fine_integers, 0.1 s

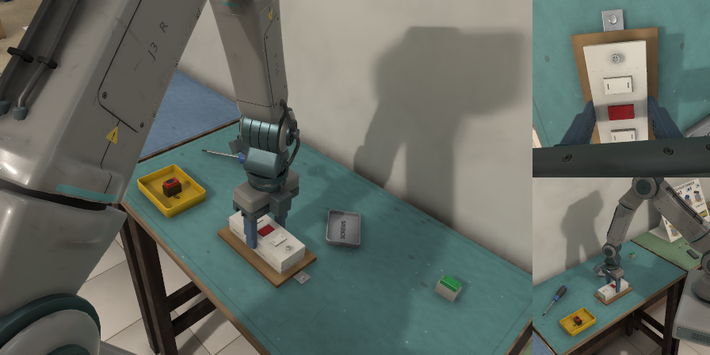R 509 -34 40, 1 0 -100, 88 -47 1, 58. Base. Camera -13 -214 589, 75 26 -61, 34 -94 2
50899,-3407,3968,26882,16114,179,5794,0,0,0

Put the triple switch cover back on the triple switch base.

50904,-3403,3659,26887,16123,194,5667,1,0,1
